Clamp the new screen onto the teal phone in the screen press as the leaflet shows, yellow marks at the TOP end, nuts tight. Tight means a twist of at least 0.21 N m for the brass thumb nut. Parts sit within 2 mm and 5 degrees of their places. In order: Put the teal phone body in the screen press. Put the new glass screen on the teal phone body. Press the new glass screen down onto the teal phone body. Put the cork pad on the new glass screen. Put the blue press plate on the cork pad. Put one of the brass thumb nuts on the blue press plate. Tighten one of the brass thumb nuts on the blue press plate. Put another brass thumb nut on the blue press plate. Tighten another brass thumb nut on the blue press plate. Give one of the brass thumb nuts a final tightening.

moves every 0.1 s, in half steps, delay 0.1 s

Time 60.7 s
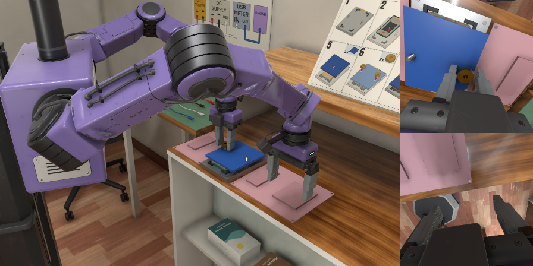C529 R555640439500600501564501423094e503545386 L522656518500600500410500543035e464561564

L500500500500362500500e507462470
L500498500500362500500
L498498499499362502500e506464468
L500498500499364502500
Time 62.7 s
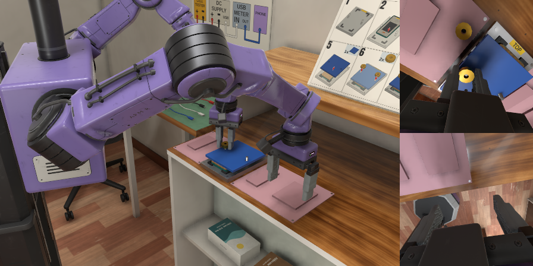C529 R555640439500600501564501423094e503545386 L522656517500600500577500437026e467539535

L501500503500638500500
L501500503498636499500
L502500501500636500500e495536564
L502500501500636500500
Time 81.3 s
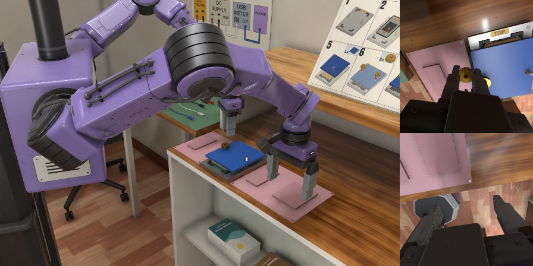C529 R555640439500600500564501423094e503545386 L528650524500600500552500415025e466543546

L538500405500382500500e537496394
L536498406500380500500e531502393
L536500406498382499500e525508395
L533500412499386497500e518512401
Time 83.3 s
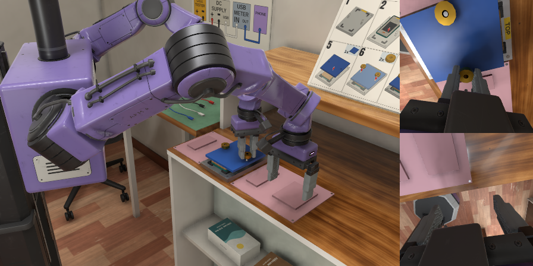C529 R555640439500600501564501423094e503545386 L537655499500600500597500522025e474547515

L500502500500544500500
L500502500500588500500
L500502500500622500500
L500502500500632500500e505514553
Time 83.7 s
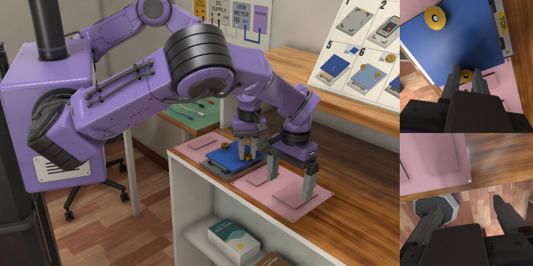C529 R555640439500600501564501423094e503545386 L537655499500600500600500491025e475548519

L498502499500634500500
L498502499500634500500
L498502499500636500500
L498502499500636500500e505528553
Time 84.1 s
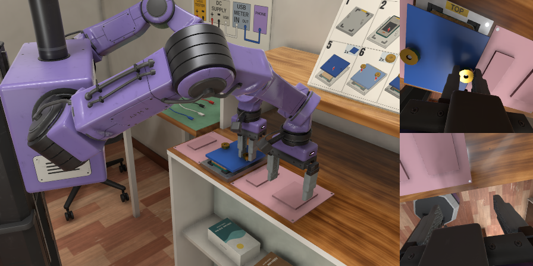C529 R555640439500600501564501423094e503545386 L538655499501600500562500421025e476551528

L498502499500634500500
L497502501500634500500
L497502501500634500500
L497502501500636500500e503538543
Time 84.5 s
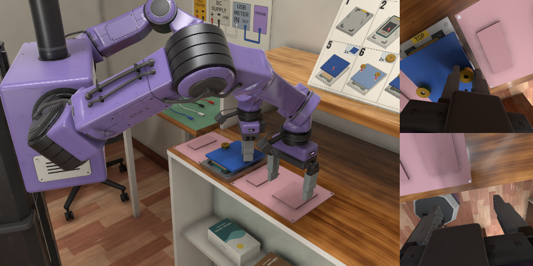C529 R555640439500600501564501423094e503545386 L538655499501600500484500401025e476556536

L497502501502634501500
L497502501500634500500
L497502501500634500500e500538533
L499502502502634501500
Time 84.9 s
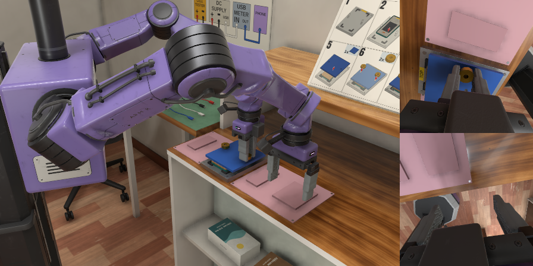C529 R555640439500600501564501423094e503545386 L538655499500600499417500444025e476562543

L499502502502636501500e501542527
L499502502500634500500
L499502502500634500500
L499502502500634500500e496538523
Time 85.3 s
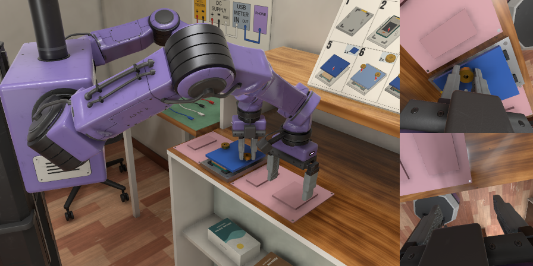C529 R555640439500600501564501423094e503545386 L537655499500600499402500522025e476568547

L499502502500634500500
L499502502500634500500
L499502502500634500500e498536514
L499502502500636500500
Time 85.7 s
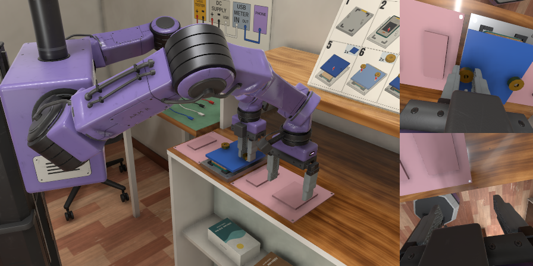C529 R555640439500600501564501423094e503545386 L537655499500600500458500591025e476574550

L499502502500634500500
L499502502500626500500e499530508
L500502500500588500500
L500502500500546500500
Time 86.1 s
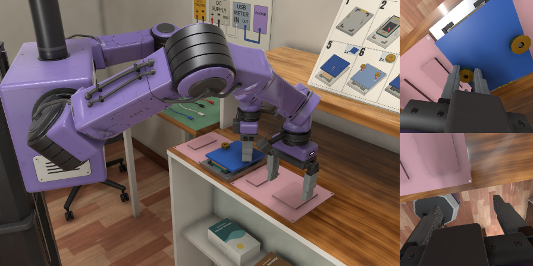C529 R555640439500600501564501423094e503545386 L537655499500600500525500597025e475579552

hold
hold
hold
L500502500500452500510
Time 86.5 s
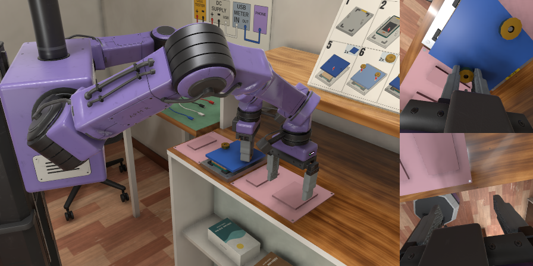C529 R555640439500600501564501423094e503545386 L537655499500600500537500593025e475580552

L500502500500406500500e499482497
L500502500500372500500
L500500500500364500500
L500498500500362500500e503470488
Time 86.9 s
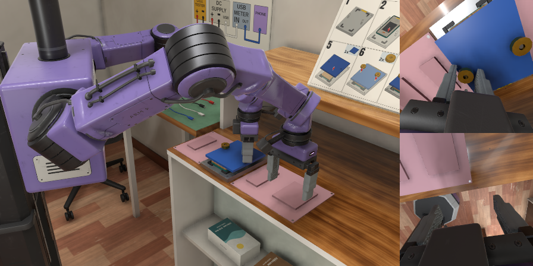C529 R555640439500600501564501423094e503545386 L537656499500600500474500597035e476576550

L500498500500362500500
L500498500500364500500
L500500500500364500500e502462481
L500500500500364500500
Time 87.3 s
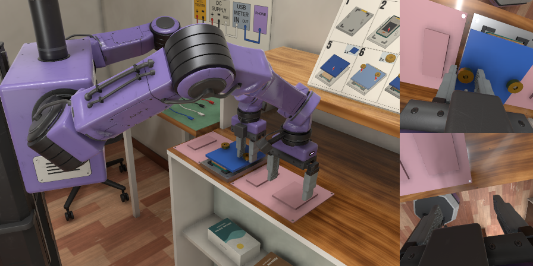C529 R555640439500600501564501423094e503545386 L537655499500600500411500545035e476569548

L498500499500362500500e503468479
L500498500500362500500
L500498500500364500500
L500500500500364500500e502468470
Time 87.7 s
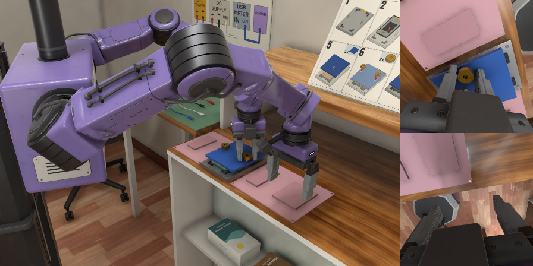C529 R555640439500600501564501423094e503545386 L537656499500600500404500474035e476563544

L500500500500364500500
L500500500499362502500
L500498500500362500500
L500498500500364500500e499470462
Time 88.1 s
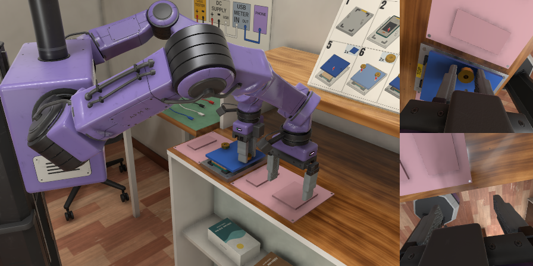C529 R555640439500600501564501423094e503545386 L537656499500600500455500411035e476557537

L500498500500364500500
L500500500500364500500
L499500502500364500500
L500500500500364500500e496476454
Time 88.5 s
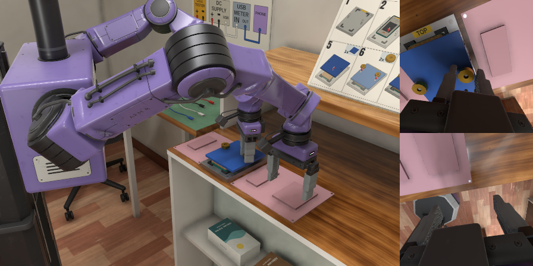C529 R555640439500600500564501423094e503545386 L537656499500600500545500411035e476552529

L500498500500364500500
L500498500500364500500
L499500502500378500500
L500500500500456500500
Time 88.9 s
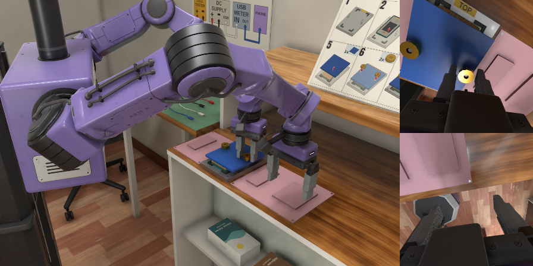C529 R555640439500600501564501423094e503545386 L537655499500600500593500464035e475549521

L500500500500544500465e501506522
L500500500500610500500
L499500502498632499500
L499500502498638499500
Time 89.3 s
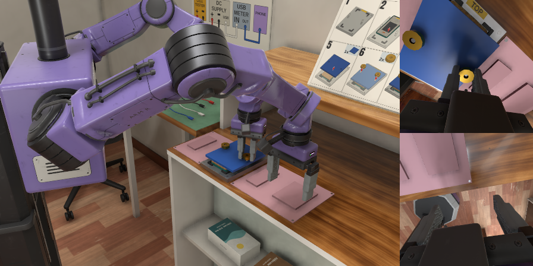C529 R555640439500600501564501423094e503545386 L537655499500600500576500435025e476550525

L499500502500638500500e502526554
L499500502500638500500
L500500500500636500500
L500500500500636500500
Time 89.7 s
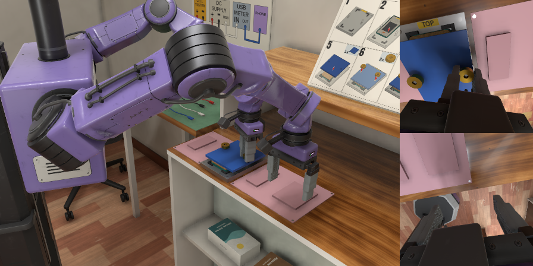C529 R555640439500600501564501423094e503545386 L537655499500600500502500400025e476555534

L500500500500636500500e502536545
L500500500500638500500
L500500500500638500500
L500500500500636500500
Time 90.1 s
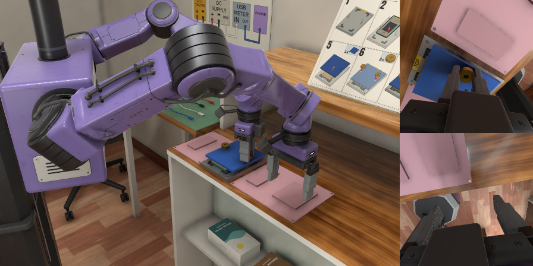C529 R555640439500600501564501423094e503545386 L537656499500600500427500432025e476561541

L500500500500636500500e499540532
L500500500499636502500
L500500500499638502500
L500500500500636500500e498538523
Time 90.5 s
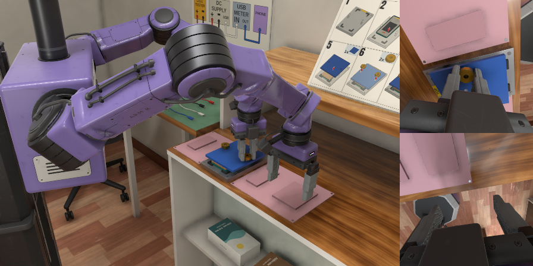C529 R555640439500600501564501423094e503545386 L537656499500600500400500498025e476567546

L500500500500636500500
L498500499500636500500
L498500499500638500500e496536518
L498500499500638500500
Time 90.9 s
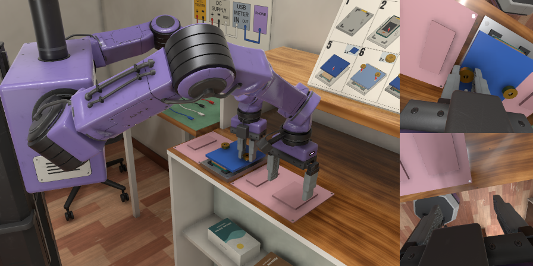C529 R555640439500600501564501423094e503545386 L538656499500600500431500572025e476573549

L497500501499638502500
L497500501500636500500e497532512
L497500501500628500500
L497500501500590500500
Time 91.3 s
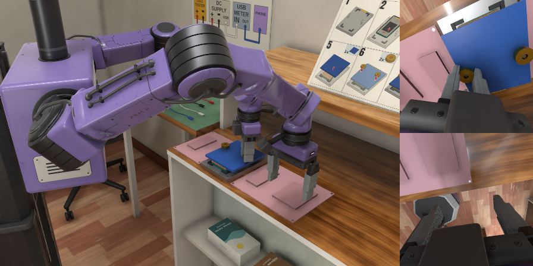C529 R555640439500600501564501423094e503545386 L538656499500600500517500599025e475579552

L499500502500546500500
hold
hold
hold
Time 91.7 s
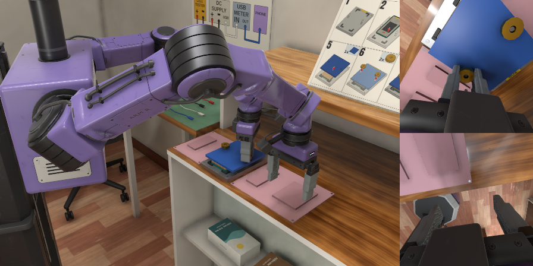C529 R555640439500600501564501423094e503545386 L538656499500600500537500593025e475580552

L497500501500454500510e504494495
L497500501500406500500
L498500499500372500500e504476491
L500500500500364500500
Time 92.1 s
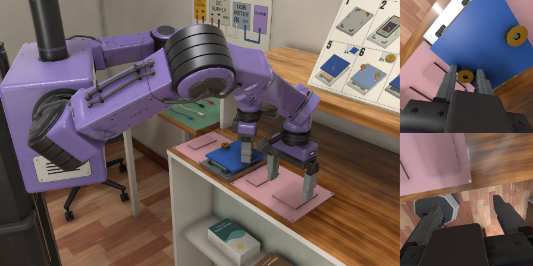C529 R555640439500600501564501423094e503545386 L537656499500600500504500600035e475577551

L501500498500364500500
L500498500500364500500e506466483
L500498500499362502500
L499498502499362502500e503470484
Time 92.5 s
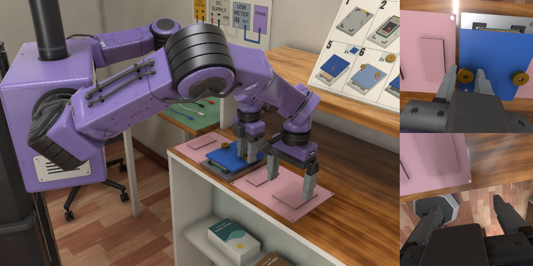C529 R555640439500600501564501423094e503545386 L537656499500600500422500563035e476572549

L500498500500362500500
L500500500500364500500
L500500500500364500500e502466477
L500500500500364500500
